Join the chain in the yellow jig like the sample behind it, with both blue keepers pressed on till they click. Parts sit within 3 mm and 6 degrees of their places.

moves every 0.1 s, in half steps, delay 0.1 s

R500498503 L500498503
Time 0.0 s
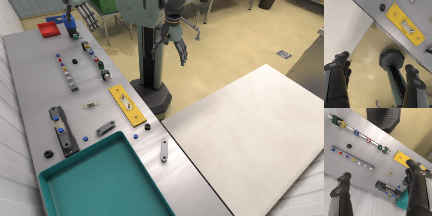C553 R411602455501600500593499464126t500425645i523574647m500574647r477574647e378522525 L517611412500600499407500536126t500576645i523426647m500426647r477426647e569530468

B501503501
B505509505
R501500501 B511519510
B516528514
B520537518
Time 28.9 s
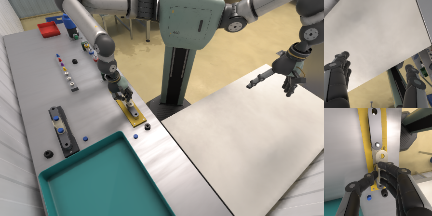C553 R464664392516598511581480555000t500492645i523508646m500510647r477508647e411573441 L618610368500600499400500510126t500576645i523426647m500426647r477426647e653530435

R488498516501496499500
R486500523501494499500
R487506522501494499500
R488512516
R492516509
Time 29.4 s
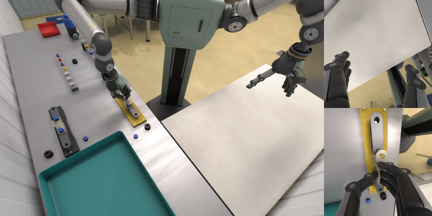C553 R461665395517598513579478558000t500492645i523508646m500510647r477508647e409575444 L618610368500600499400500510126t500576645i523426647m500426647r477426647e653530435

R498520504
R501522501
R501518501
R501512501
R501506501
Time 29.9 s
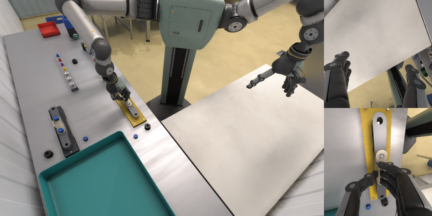C553 R460671396517598513578478558000t500492645i523508646m500510647r477508647e408577444 L618610368500600499400500510126t500576645i523426647m500426647r477426647e653530435

Rt500506498m500494498
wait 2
Rt500503499i500498499m500497499r500498499
Rt500500499i500500501m500501500r500501500
Rt500499500i500501500
Rm500501500r500501500
Rt500499500i500501499m500501500r500501500
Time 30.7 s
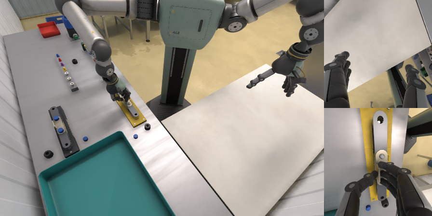C553 R460672396517598513578478558002t500491645i523509647m500511647r477509647e408577444 L618610368500600499400500510126t500576645i523426647m500426647r477426647e653530435

Rt500499500i500501500m500501500r500501500
Rt500494500i500505500m500505500r500505500
Rt500493500i500506500m500504500r500504500
Rt500495500i500504500m500502500
Ri500501500
Ri500499500
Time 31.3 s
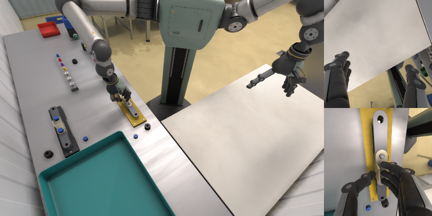C553 R460672396517598513578478558013t500484645i523514647m500515647r477514647e408577444 L618610368500600499400500510126t500576645i523426647m500426647r477426647e653530435

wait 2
R501484501t500497500i500503500m500502500r500503500
R503468497500502500500t500493500i500506500m500506500r500507500
R511456477497516503500t500490500i500509500m500509500r500510500
R524456452497532505500e521472470
R537470424495552510500i500505500e538472444
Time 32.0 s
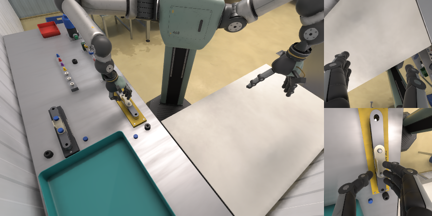C553 R463664391517598510585480548028t500476645i523522647m500522647r477522647e410574442 L618610368500600499400500510126t500576645i523426647m500426647r477426647e653530435

R548490403495566512500
R553498391496572514500
R553502388498574515500
R553510394499572517500
R548522403499566514500e600510411
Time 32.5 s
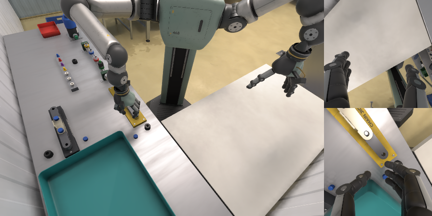C553 R475663365508600501599492492032t500474645i523524647m500524647r477524647e424571423 L618611367500600499400500510126t500576645i523426647m500426647r477426647e653530435

R540540421499554511500
R526552445500538508500
R510550472498522504500
R502540493499508501500
R497524503
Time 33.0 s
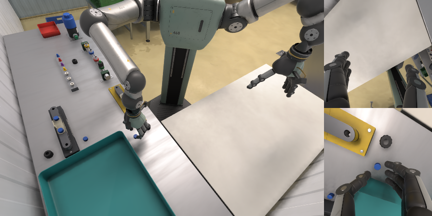C553 R483675348500600500590500456032t500474645i523524647m500524647r477524647e444577407 L618611367500600500400500510126t500576645i523426647m500426647r477426647e653530435

R497510503
hold
hold
hold
R500500503
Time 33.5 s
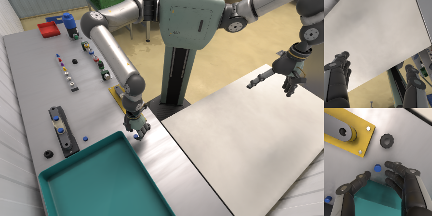C553 R483677348500600500590500456032t500474645i523524647m500524647r477524647e445579406 L618611368500600499400500510126t500576645i523426647m500426647r477426647e653530435

hold
R500498503
R499498501
R497506500
R493516498
R494528500
R499536501t500503500i500498500m500497500r500497500
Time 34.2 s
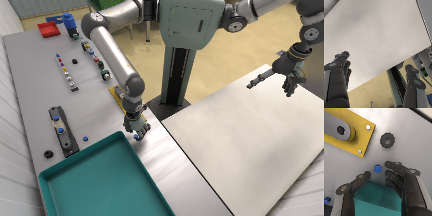C553 R482679348500600500590500456032t500474645i523524647m500524647r477524647e445581406 L618611368500600499400500510126t500576645i523426647m500426647r477426647e653530435

R500530503t500506500i500495500m500494500r500494500
R499516501499500499500i500495500
R499506501t500506500i500495500m500494500r500494500
Rt500506500i500495500m500495500r500494500
Ri500495500
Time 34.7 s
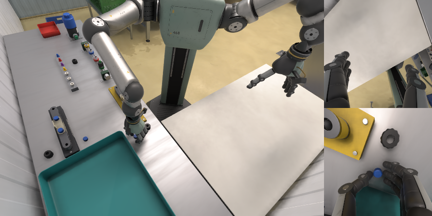C553 R482685348500600500590499456020t500480645i523519647m500518647r477518647e445584405 L618610368500600499400500510126t500576645i523426647m500426647r477426647e653530435

Rt500503499i500499500m500497499r500499499
Rt500506497i500499499m500495498r500499499
Rt500508496i500499498m500494497r500498498
Rm500494498r500498499
Rt500507497i500498499m500493498r500497499
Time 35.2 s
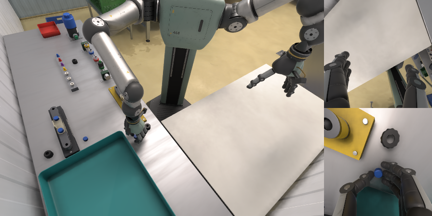C553 R482685348501600500590499456017t500483644i523515645m500518646r477514645e445584405 L618611368500600499400500510126t500576645i523426647m500426647r477426647e653530435

R500500503t500506498i500498500m500493499
R500490503
R500474503
R500444503m500490497e503466503
R497420505e501450507
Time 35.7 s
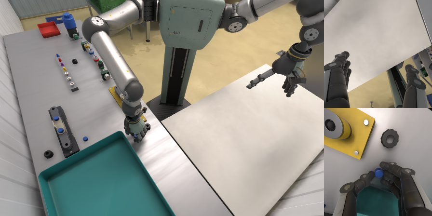C553 R482682348501600500590500456018t500484644i523513645m500520648r477511645e445581406 L618611367500600500400500510126t500576645i523426647m500426647r477426647e653530435

R495420518500490500500
R490436536500476500500e482450522
R479464567501456499500e461452538
R471486596503436500500
R467498616503424500500
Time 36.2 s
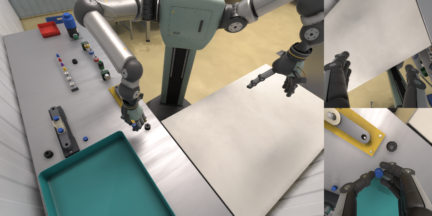C553 R479666359500600500598500480017t500484644i523513645m500519647r477511645e434568416 L618611368500600500400500510126t500576645i523426647m500426647r477426647e653530435

R467498616500422500500
R468500612500424500500e438492566
R473502602501432499500e444506561
R480508577503448500500
R488510546503468500500
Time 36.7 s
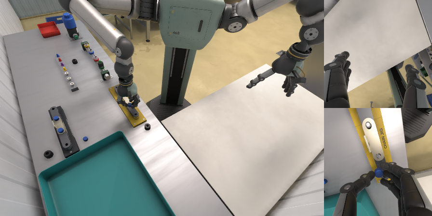C553 R470667387500600499589500546017t500484644i523513645m500519647r477511645e418568433 L618610368500600499400500510126t500576645i523426647m500426647r477426647e653530435

R493508522501484501500
R498504510
Rt500504499m500489496
hold
hold
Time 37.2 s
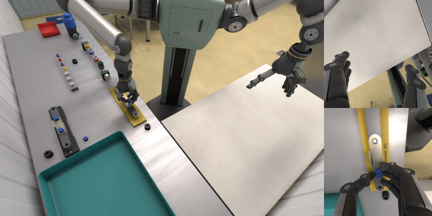C553 R469668392500600500583500556017t500484644i523513645m500519647r477511645e416569434 L618611368500600500400500510126t500576645i523426647m500426647r477426647e653530435

hold
hold
hold
R499502496
R499508493500500497500
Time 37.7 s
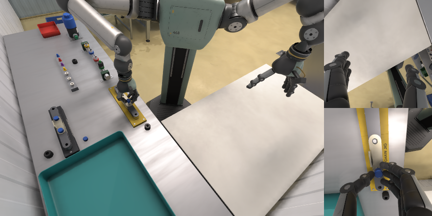C553 R469668392500600500583500555017t500483644i523513645m500518647r477511645e417569434 L618610368500600499400500510126t500576645i523426647m500426647r477426647e653530435

R499516496
R499522501500500500500
R500518503
R501512501
hold
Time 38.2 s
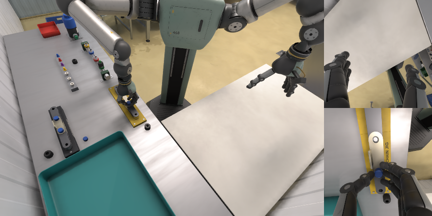C553 R469673391500600501583499555017t500483644i523513645m500518647r477511645e417571433 L618610368500600499400500510126t500576645i523426647m500426647r477426647e653530435

hold
hold
Rt500504499m500493498
Rt500501499m500497499
R499498501t500499500m500501500
Ri500501500r500501500
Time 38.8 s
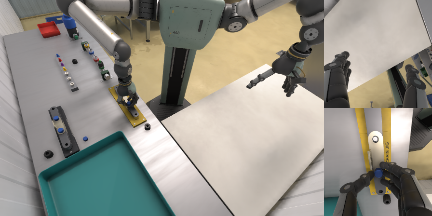C553 R469673390500600500583499555019t500482645i523513645m500519647r477511645e417571432 L618610368500600499400500510126t500576645i523426647m500426647r477426647e653530435

Rt500499500i500502500m500501500r500502500
Rt500499500
Rt500497500i500504500m500503500r500504500
Rt500497500
Rr500503500
